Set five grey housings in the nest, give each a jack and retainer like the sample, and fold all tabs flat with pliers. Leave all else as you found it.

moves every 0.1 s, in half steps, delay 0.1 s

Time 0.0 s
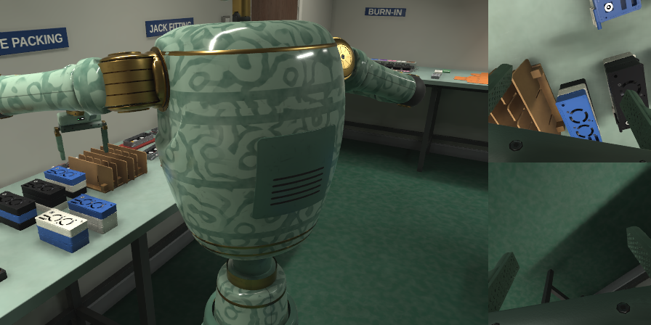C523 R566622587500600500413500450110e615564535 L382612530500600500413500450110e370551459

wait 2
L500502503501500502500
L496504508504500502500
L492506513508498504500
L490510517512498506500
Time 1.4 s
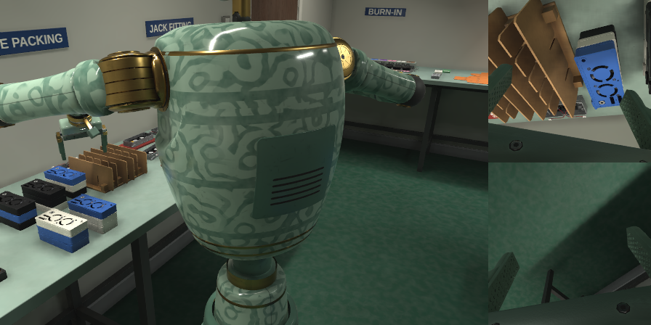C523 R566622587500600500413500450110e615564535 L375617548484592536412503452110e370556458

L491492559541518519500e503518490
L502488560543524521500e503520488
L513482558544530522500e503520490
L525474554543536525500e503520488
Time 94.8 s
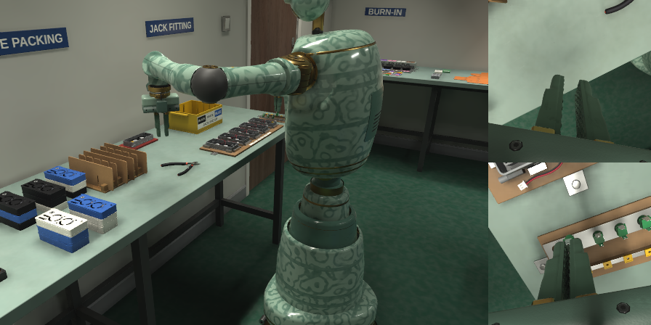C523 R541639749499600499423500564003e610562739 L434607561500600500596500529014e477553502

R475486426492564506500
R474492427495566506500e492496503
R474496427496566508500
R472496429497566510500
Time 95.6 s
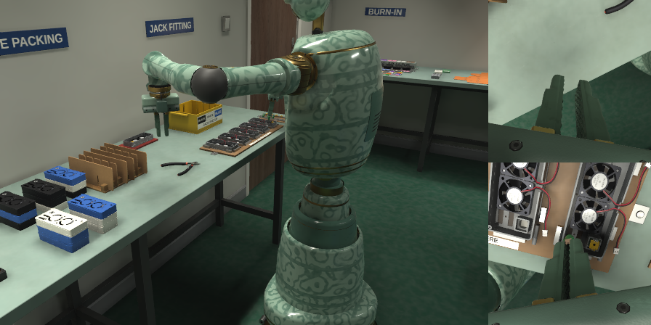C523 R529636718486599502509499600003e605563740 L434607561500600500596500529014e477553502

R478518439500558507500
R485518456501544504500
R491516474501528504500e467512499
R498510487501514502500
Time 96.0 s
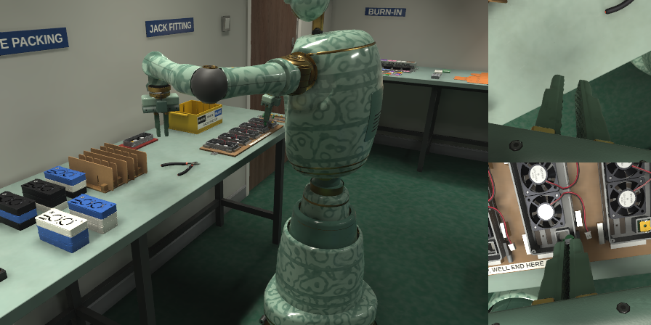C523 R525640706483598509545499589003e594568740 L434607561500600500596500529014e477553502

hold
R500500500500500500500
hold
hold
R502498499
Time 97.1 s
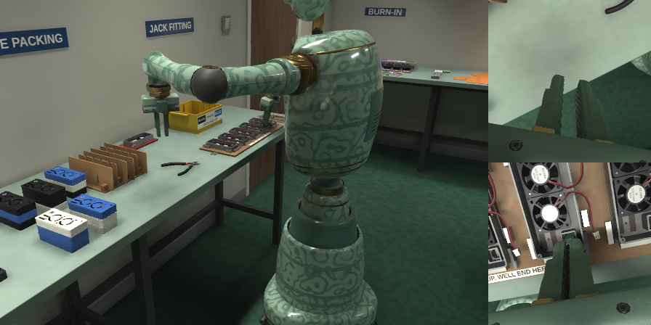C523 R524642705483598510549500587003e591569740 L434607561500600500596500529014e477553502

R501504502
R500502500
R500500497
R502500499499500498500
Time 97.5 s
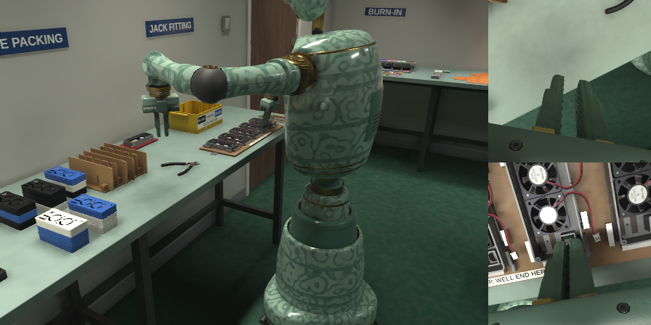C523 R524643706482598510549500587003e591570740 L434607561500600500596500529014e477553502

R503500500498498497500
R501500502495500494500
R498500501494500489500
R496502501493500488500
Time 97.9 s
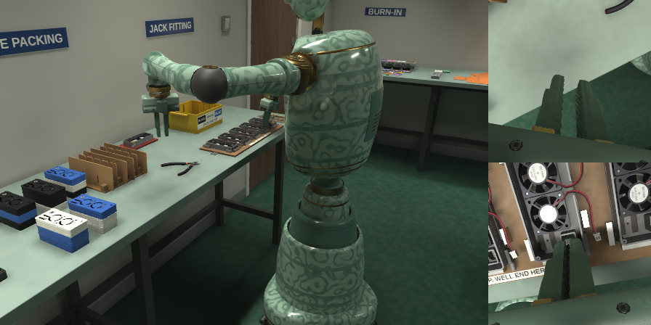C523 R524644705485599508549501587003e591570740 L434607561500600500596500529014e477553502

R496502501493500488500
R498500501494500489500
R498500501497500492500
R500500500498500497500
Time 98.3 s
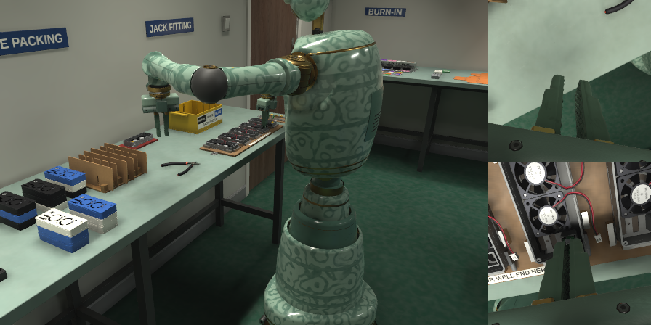C523 R523644706494600503549501587003e587570740 L434607561500600500596500529014e477553502

hold
hold
hold
R499502498501500502500
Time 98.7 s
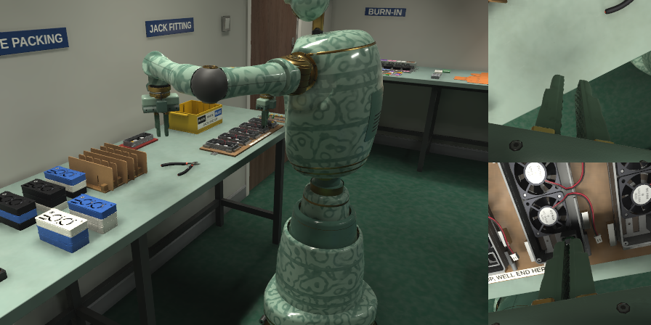C523 R523644706496600501549501587003e587570740 L434607561500600500596500529014e477553502

R499504498502500503500
R501504502502500503500
R502502503
R501502502501500502500
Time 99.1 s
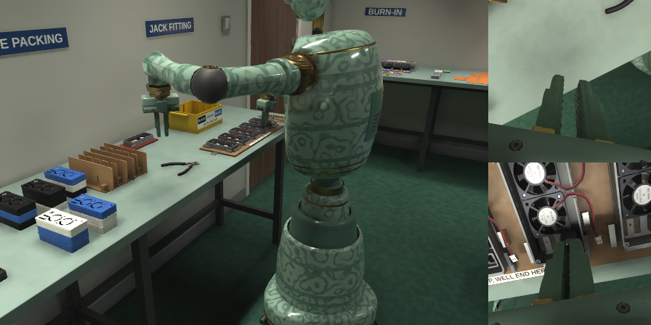C523 R523645706494600503549501587003e587570740 L434607561500600500596500529014e477553502

R499500498
R499500498500500500500
R500500503498500497500
R500500503496500495500
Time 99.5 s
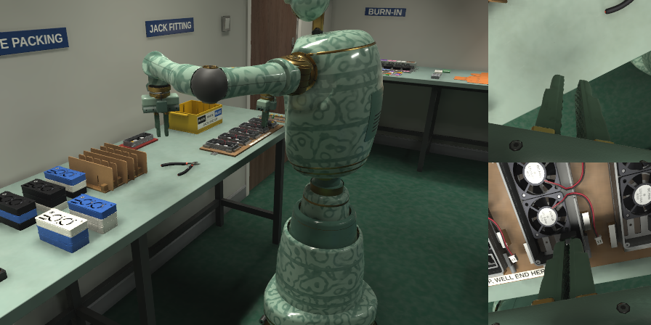C523 R523645706494600503549501587003e587571740 L434607561500600500596500529014e477553502

R499500498496500495500
R499500498498500494500
R500502500497500492500
R501500502
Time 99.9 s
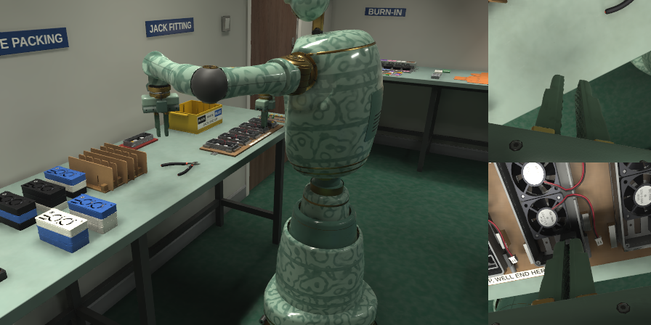C523 R523645706499600500549500587003e585571740 L434607561500600500596500529014e477553502

hold
hold
R500500500
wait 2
R500498500500500500510
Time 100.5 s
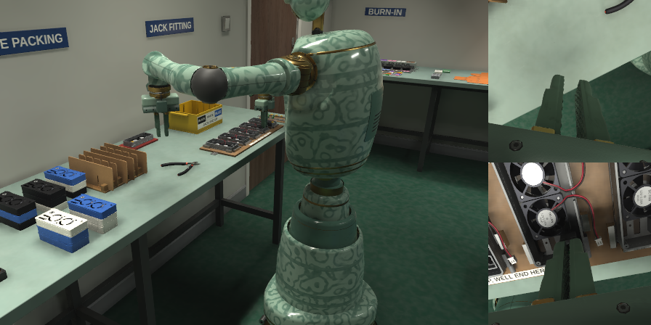C523 R523645706500600499549501587003e585571740 L434607561500600500596500529014e477553502

hold
hold
hold
R502498499
R502496499
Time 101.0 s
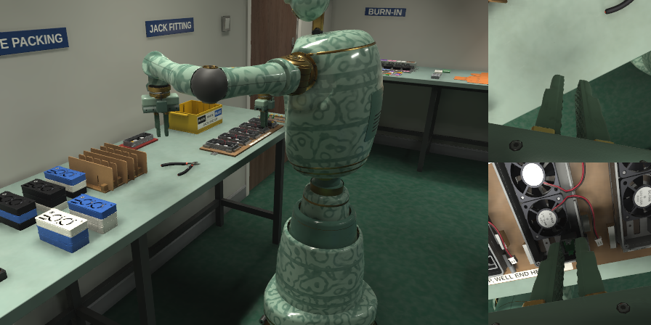C523 R523645706500600499549501587013e584570740 L434607561500600500596500529014e477553502

R500492500
hold
hold
hold
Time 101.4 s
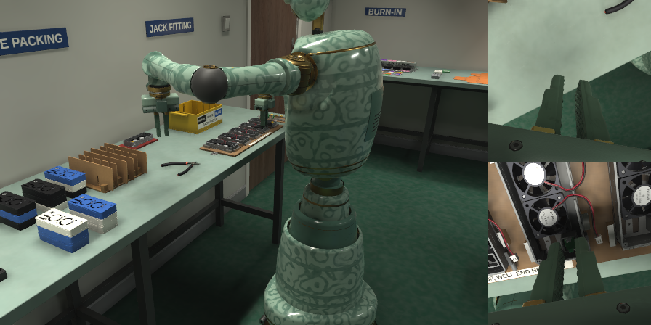C523 R523644706500600499549501587013e585570740 L434607561500600500596500529014e477553502

R502496499
R503494500
R505490506
R508486517501500502500
R518482541504500505500
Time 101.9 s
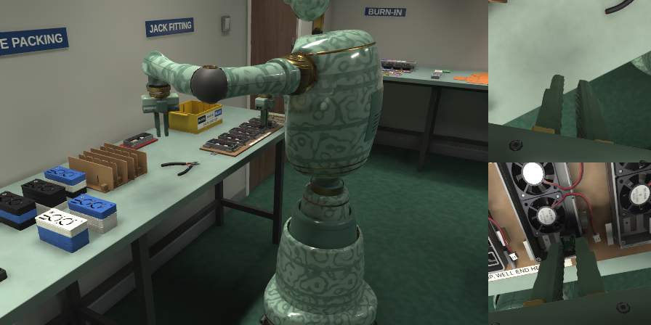C523 R524643706500600499549500587013e585569740 L434607561500600500596500529014e477553502

R530480567504500509503
R540484587506500511500
R544490597506500511500
R545494601508500511500
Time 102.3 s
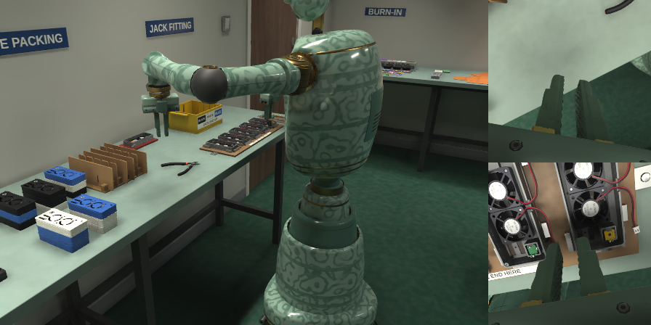C523 R529639720495600502549501587016e599565740 L434607561500600500596500529014e477553502

R543498602508500511500
R546500605507502512500
R546502603507502512503
R545506601508500511500
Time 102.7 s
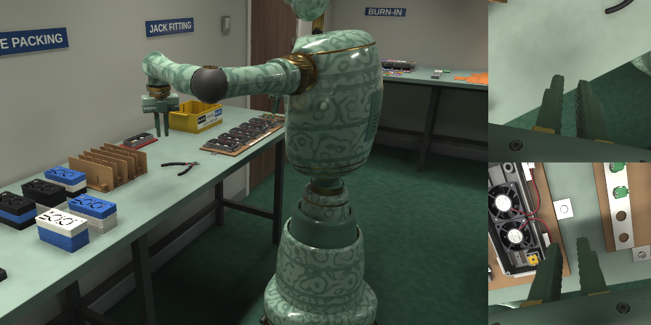C523 R539639742486599507549500587016e616561737 L434607561500600500596500529014e477553502

R540512595508500511500
R531512572506500508500
R522510546504500505500
R511504522
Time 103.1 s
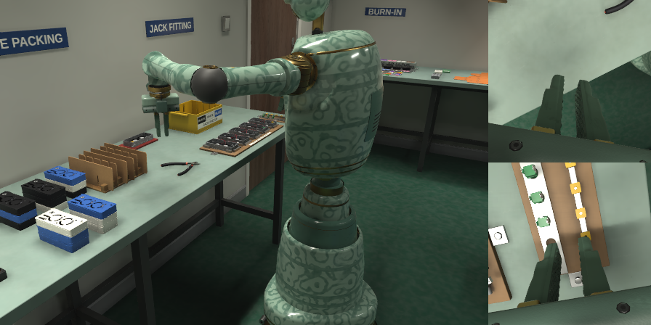C523 R548641761479597512549500587019e623559734 L434607561500600500596500529014e477553502

R503500508
hold
hold
hold
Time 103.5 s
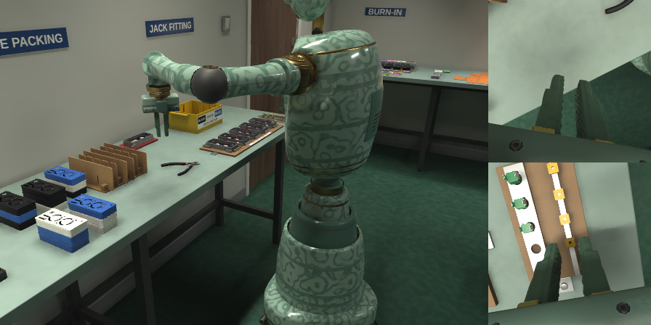C523 R549642764478597513549500587019e623559734 L434607561500600500596500529014e477553502

hold
R500508497
R500520497501500502500
R500530500
R500534500
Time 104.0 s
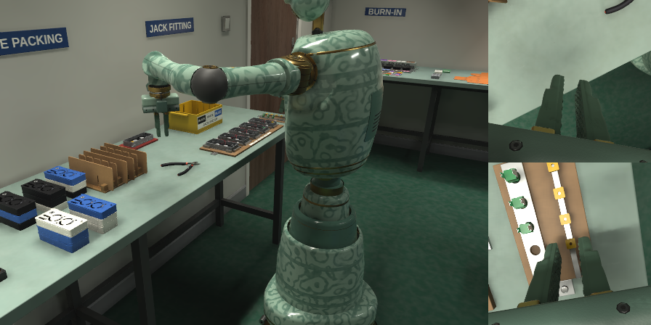C523 R549645764478597513549500587019e623559734 L434607561500600500596500529014e477553502

R500526500
R502516499
R502508499
hold
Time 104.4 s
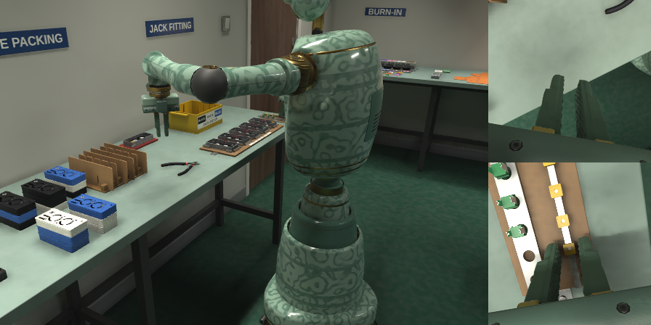C523 R549650764478597513549500587019e621561735 L434607561500600500596500529014e477553502

hold
R500498500500500500481
hold
hold
hold
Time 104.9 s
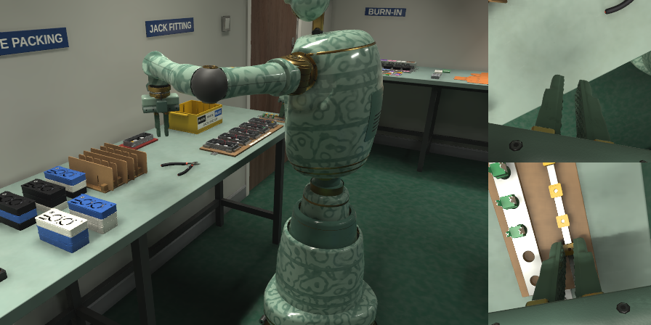C523 R549650764478597513549500587010e621561735 L434607561500600500596500529014e477553502

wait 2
R502494499
R500490497
R497482492
R493474480500500497500
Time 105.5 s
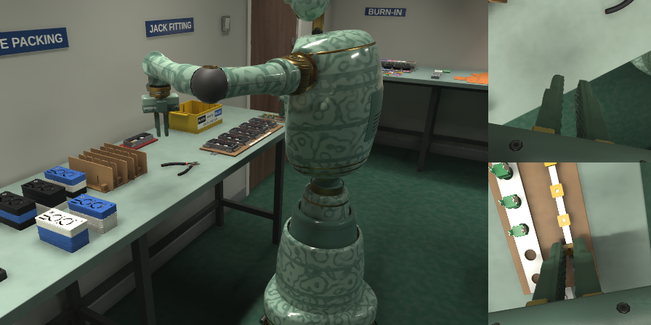C523 R549649764478597513549500587010e621560735 L434607561500600500596500529014e477553502

R482470456498500494500
R469470428494500492500
R459476408492500489500
R455482399493500488500
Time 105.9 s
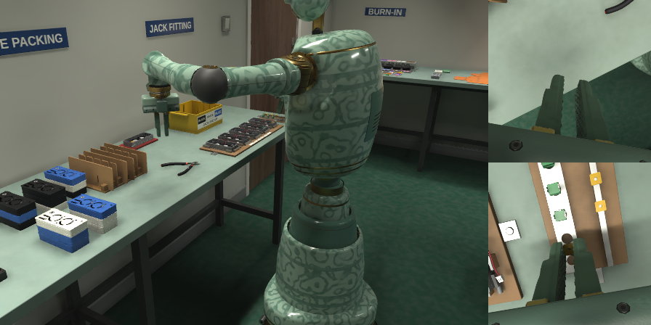C523 R544642752482598511549499587010e621560735 L434607561500600500596500529014e477553502

R454488395493500488500e444514519
R456490393492500489500e431510518
R454492395492500489500
R456496393490498487500
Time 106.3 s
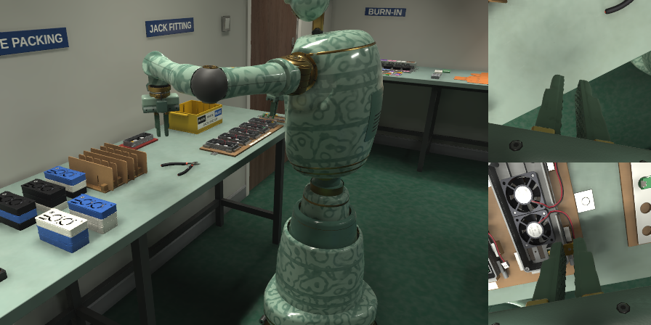C523 R534640730490599506549499587010e609563739 L434607561500600500596500529014e477553502

R458504399492498489500
R462510411493500490500
R471512434494500492500
R484510462
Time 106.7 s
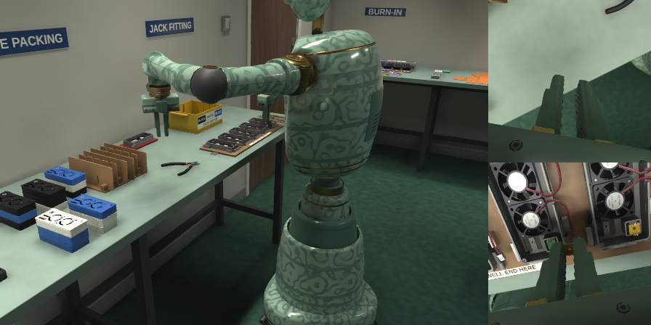C523 R524641709499600501549500587010e590567741 L434607561500600500596500529014e477553502

R494506482499500498500
hold
R500498500
hold
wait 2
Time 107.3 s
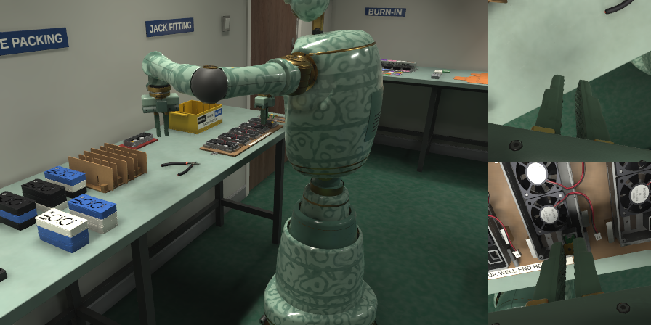C523 R523642706500600500549500587010e585569740 L434607561500600500596500529014e477553502

R502504499
R503508500501502502500
R503510500
R503510498502502499500
R502508499502502499500
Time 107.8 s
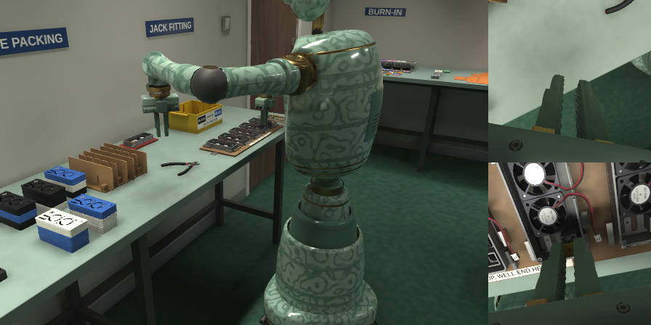C523 R523644706500600500550500587010e585569740 L434607561500600500596500529014e477553502

R498504501
R498502501
R500502500
R500502500
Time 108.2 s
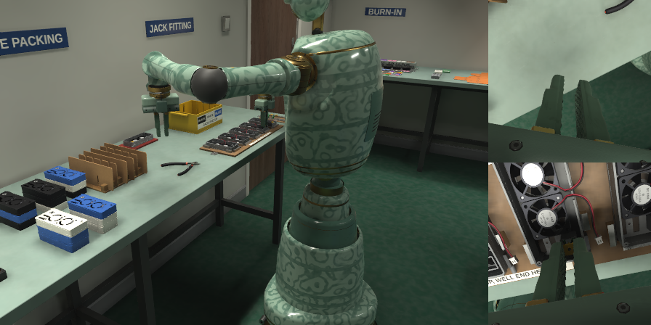C523 R523645706500600501550499586010e584570740 L434607561500600500596500529014e477553502

R501502502
hold
hold
hold
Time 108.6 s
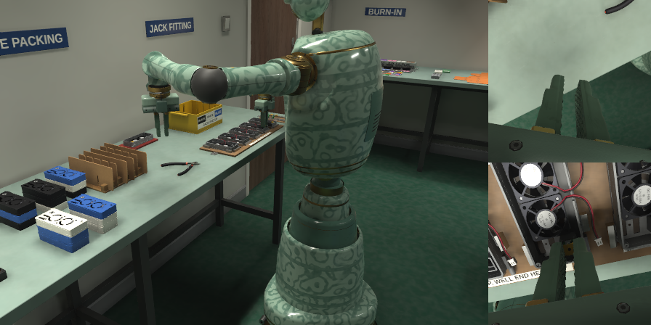C523 R523646706500600501550499586010e584570740 L434607561500600500596500529014e477553502

hold
hold
R502498499
hold
R500498500500500500510
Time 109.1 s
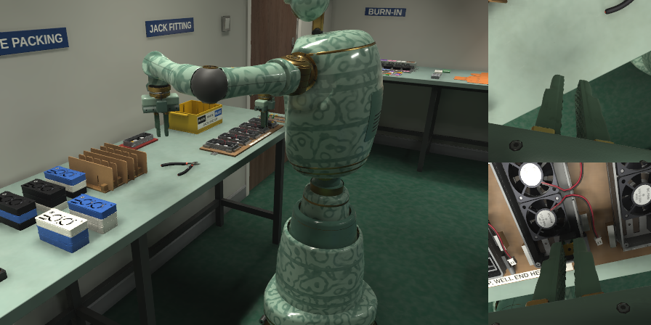C523 R523645706500600501550499586010e584570740 L434607561500600500596500529014e477553502

R500498500500500500506
hold
hold
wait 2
R500496500
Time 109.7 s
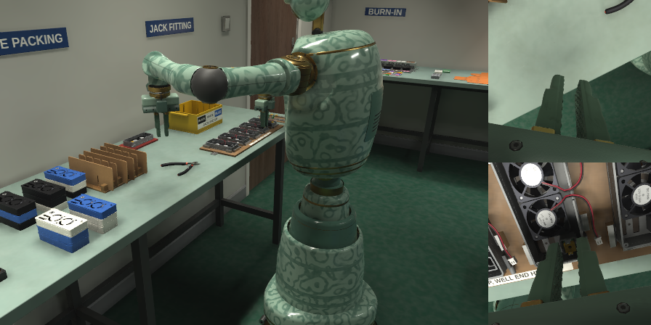C523 R523645706500600501550499586016e584570740 L434607561500600500596500529014e477553502

R500492500
R502486506500494500500
R506480515500486500500
R512478536500468500500
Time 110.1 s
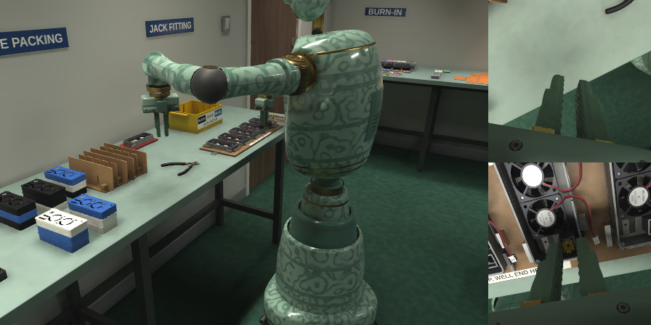C523 R523643707500600501548499588016e585569740 L434607561500600500596500529014e477553502

R516480555500452500500
R519486566500440500500
R521490572500436500500
R520492575499434498500
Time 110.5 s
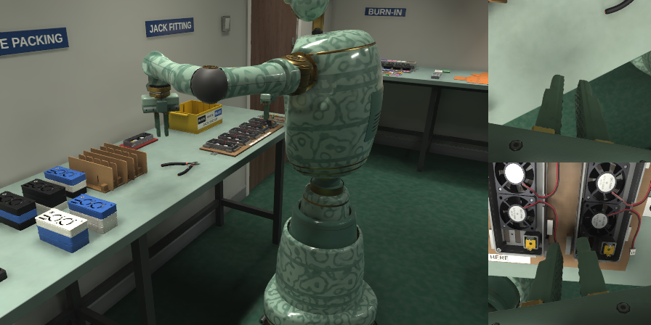C523 R527640719500600501512499599016e592565741 L434607561500600500596500529014e477553502

R519494573500434500500
R519496573500434500500
R520498575500434500500
R522500576502434499500
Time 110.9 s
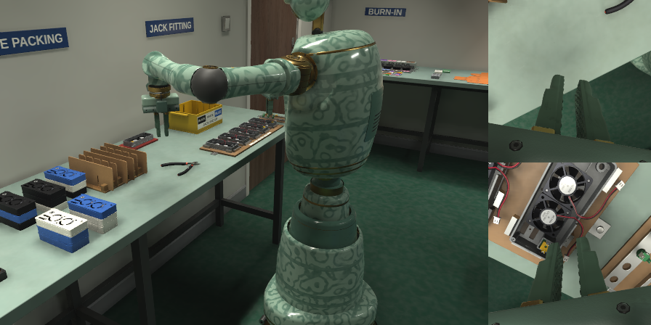C523 R531638735500600500464500593016e600562741 L434607561500600500596500529014e477553502

R519500573502434499503
R519504573502434499500
R518508569501438502500
R517508552501452502500
